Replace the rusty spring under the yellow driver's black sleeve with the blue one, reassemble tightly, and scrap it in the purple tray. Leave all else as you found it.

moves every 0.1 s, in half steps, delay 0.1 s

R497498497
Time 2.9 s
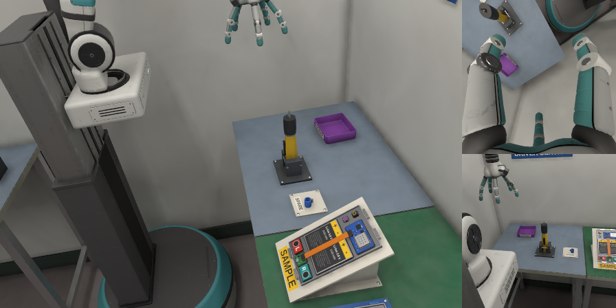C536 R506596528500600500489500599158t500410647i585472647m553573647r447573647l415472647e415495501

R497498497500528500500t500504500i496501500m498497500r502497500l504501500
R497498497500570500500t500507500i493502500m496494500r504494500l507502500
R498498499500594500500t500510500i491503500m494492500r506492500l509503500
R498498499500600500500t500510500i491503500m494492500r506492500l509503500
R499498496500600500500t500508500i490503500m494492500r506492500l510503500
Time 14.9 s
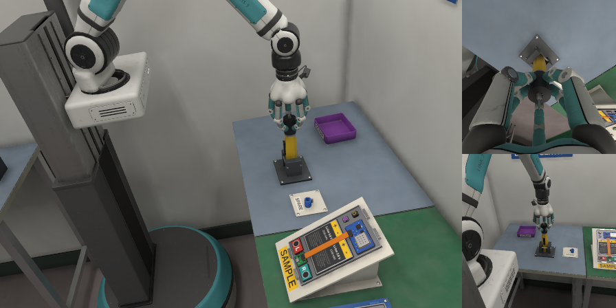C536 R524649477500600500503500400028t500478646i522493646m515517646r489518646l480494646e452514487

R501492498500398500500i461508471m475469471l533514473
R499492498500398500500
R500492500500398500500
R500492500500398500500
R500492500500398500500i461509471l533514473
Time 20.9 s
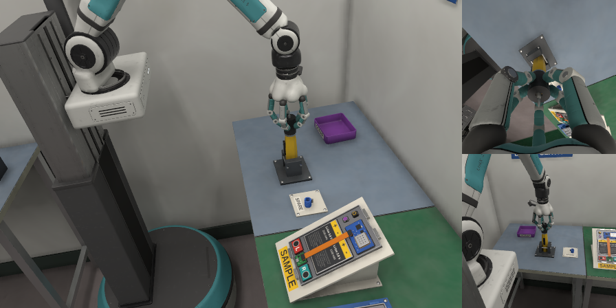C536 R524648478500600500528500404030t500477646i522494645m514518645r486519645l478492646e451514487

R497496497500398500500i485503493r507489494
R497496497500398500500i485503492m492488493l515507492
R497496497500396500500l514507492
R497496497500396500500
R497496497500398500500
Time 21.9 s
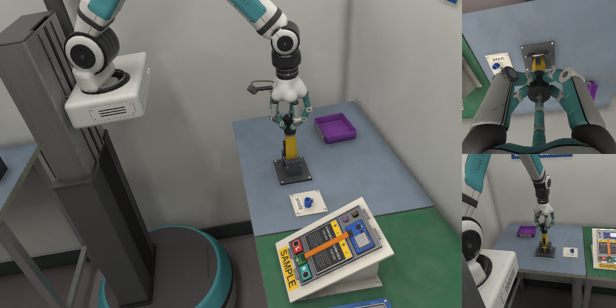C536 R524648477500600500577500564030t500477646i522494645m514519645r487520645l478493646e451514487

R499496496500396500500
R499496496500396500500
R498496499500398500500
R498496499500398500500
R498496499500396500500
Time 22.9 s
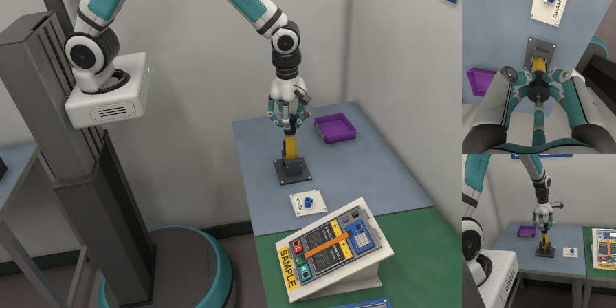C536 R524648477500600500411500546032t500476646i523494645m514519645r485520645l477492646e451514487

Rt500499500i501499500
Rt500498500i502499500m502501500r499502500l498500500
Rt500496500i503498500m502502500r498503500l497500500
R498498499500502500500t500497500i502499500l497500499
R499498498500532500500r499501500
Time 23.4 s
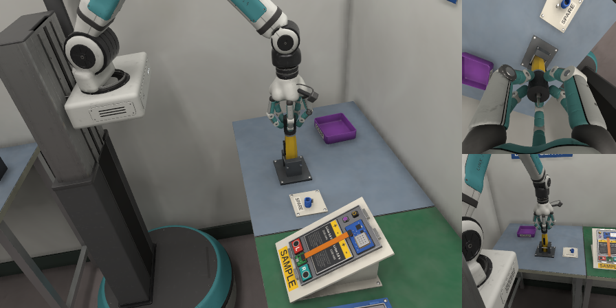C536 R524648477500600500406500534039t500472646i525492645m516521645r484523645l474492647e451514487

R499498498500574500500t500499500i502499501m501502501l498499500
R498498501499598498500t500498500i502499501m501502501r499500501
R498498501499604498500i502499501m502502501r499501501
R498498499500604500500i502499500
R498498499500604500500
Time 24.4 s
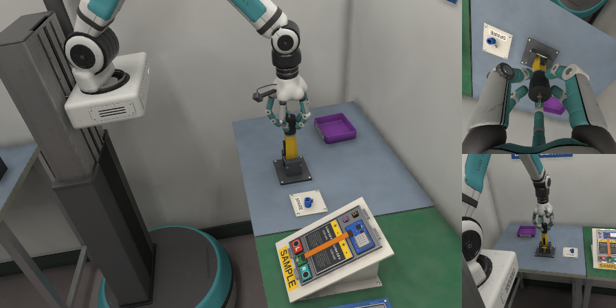C536 R524648477500600500551500586044t500470646i529491646m518524646r483524646l472491646e451514487

R498496499500604500500
R498498499500602500500
R498498501500602500500
R500498500500604500500
R499498498500604500500
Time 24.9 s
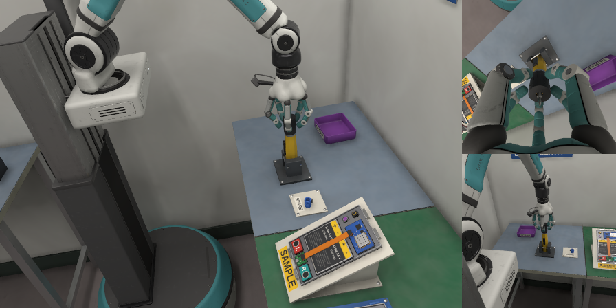C536 R524648477500600500600500504044t500470646i529491646m518524646r483524646l472491646e451514487

R498500499500604500500
R498498499499604498500
R498498499499604498500
R498498499500604500500
R498500499500602500500
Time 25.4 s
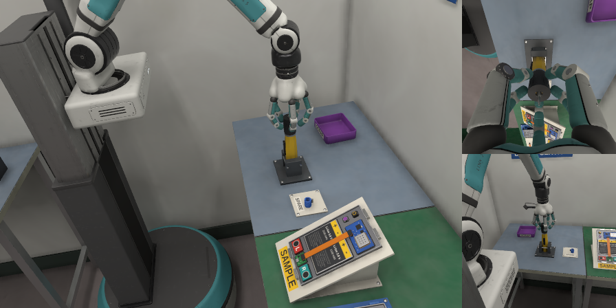C536 R524648477500600500558500418044t500470646i529491646m518524646r483524646l472491646e451514487

R498498501500602500500
R498498501502604499500
R498498499500604500500t500503500i497501500m498497500r502497500l503501500
R498498499500604500500t500504500i496501500m497496500r503496500l504501500
R498498501499578498500t500504500l504501500
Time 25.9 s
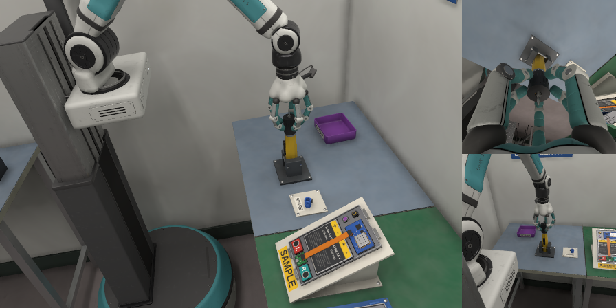C536 R524648477500600500463500407041t500471646i528491646m517523647r483523647l473491646e451514487

R498498499t500504500i496501500m497497500r502497500l504501500
R498498499500478500500t500502500i497501499m497497499r502497499l503501499
R499498498500432500500t500509496i487504494m491488493r508488493l514504493
R498498499500406500500t500516492i478507488m486481487r514481487l522508487
R498498499500398500500t500517491i479507488m487481487r514482487l522508487
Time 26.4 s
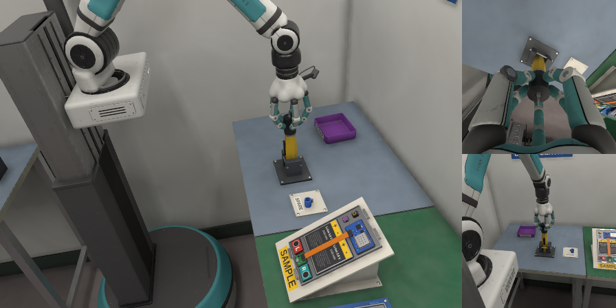C536 R524648477500600500472500404030t500475646i522493645m513518646r486518645l478492645e451514487

R498496499500396500500t500515492i481506489m489483489r513484489l519508489
R498496499500396500500i481505489m489484489r513485489
R498496499500396500500t500513493i482504490r512486490l517507490
R498496499500396500500
R498496499500398500500
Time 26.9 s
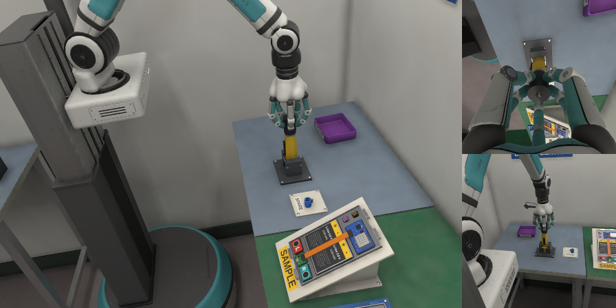C536 R524648477500600500565500424029t500476645i522493645m513518645r487518645l479493645e451514487

R498496499500398500500
R498496499500396500500
R498496499500396500500
R498496499500398500500
R497496497500398500500
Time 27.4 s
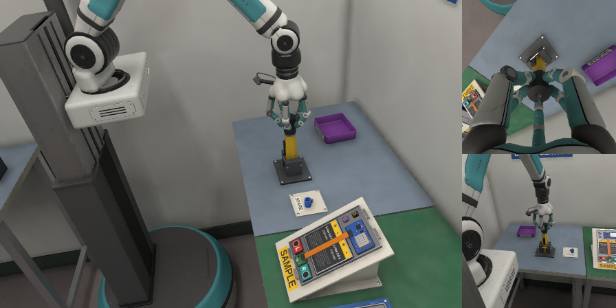C536 R524648477500600500599500512030t500476645i522493645m513518645r487518645l479493645e451514487

R497496497500396500500i481504490r513486490
R497496497498396501500
R497496497498398501500
R497496497500398500500
R497496497500396500500
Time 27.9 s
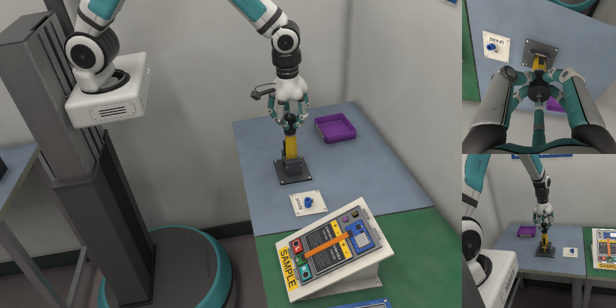C536 R524648478500600500545500589030t500477645i522493645m513518646r487518645l479493645e451514487

R497496497500396500500
R497496497500398500500
R497496497500398500500
R497496497499396498500t500513493r513485489l518506490
R497496497499396498500t500508497i489502495m493490495r508491495l510503495
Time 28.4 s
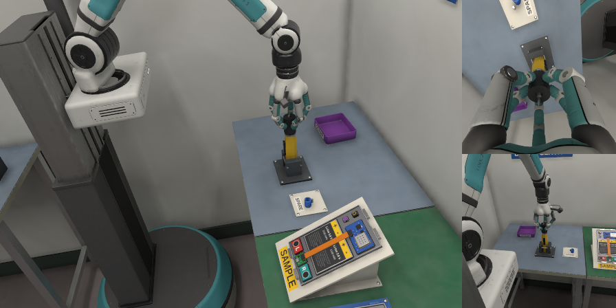C536 R524648478500600500450500587030t500477645i522493645m513518645r487518645l479493645e451514487

R497496497500398500500t500501500i499500500m499499500r501499500l501500500
R499496496500414500500t500499500i501500500m501500500r500501500l499500500
R499498496500454500500m501500500
R499498496500486500500t500500499i501499499m501500499r500500499
Rt500499499m501501499r500500499l500500499
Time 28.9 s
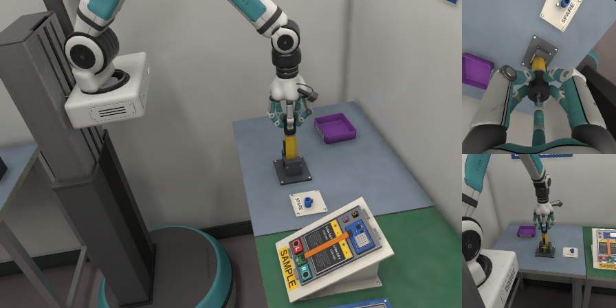C536 R524647477500600500406500535034t500475646i523493645m514520646r485520646l476492646e451514487

Rt500497499i503499500m502502499r500502499l498500499
Rt500497500r500502499
R498498499499518498500t500499500l498500499
R498498501499558498500l499500500
R498498501500590500500
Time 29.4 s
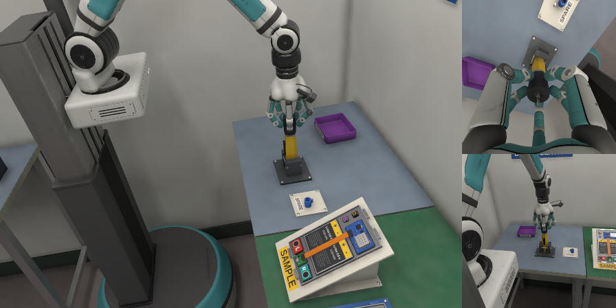C536 R524647477500600500411500545039t500472645i526492645m516522645r484522645l474492645e451514487

R498500501500602500500t500499501i501499501m501502501r499501501l499499501
R498500499500604500500t500498501i502499501r498502501l498499501
R498498499500602500500t500498501m502502501
R498498499500602500500
R498498501500604500500i501499501
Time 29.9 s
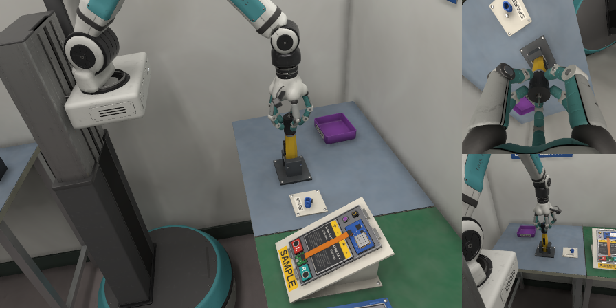C536 R524647477500600500486500599043t500471646i528492646m517523646r483524646l472491646e451514487

R498498501500604500500
R499498498500604500500t500499500m500501500
R499498498500604500500l499499501
R498498499500604500500
R498498499500602500500
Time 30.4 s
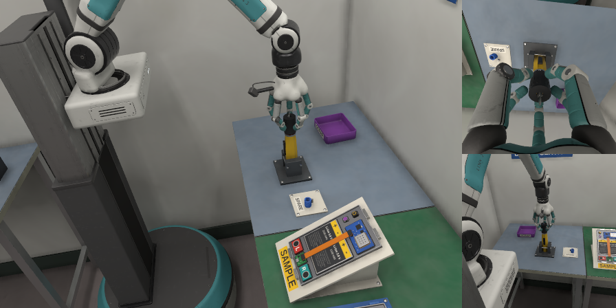C536 R524647477500600500576500565044t500470646i529491647m518524646r482524646l471491646e451514487

R498498499502602499500
R498498499502604499500
R498498499500604500500
R498498501500604500500
R498500501500604500500
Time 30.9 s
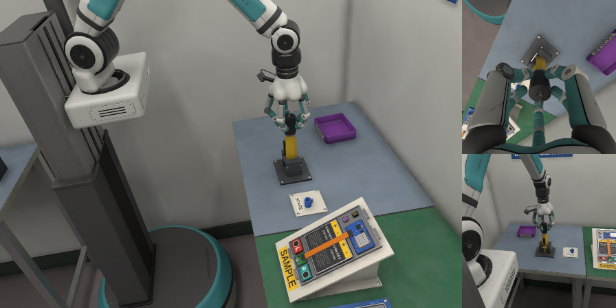C536 R524647477500600500596500472044t500470646i529491647m518525646r482524646l471490647e451514487

R498500499500604500500
R498498499500602500500t500502501i496501500m499498501r501498501l503501500
R498498499500602500500t500504501i494502500m498497501r502497501l505502500
R498498499500586500500t500505500m497496500r503496500l505502500
R498498499500542500500t500506500i494502500m496495500r504495500l505502500
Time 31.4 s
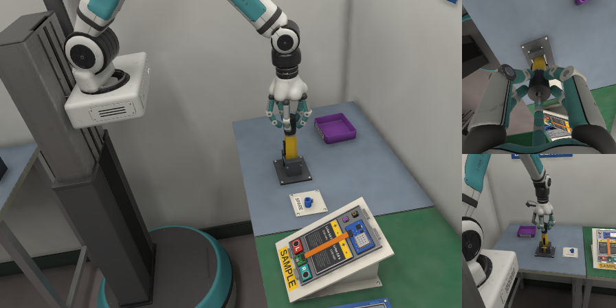C536 R524647477500600500531500405040t500472647i525492647m517523647r483522647l474491647e451514487

R498498499500490500500t500506500i499501500m497495500r504495500l506502500
R498498499500440500500t500501500i500500499m497495500r503496500l506502500
R498498499500408500500t500503499i495501498m498497499r502498499l503501499
R499500498500398500500t500509495i486504493m493491494r506491494l510504494
R500500500500398500500t500515493i478506490m489484490r511485490l517506490
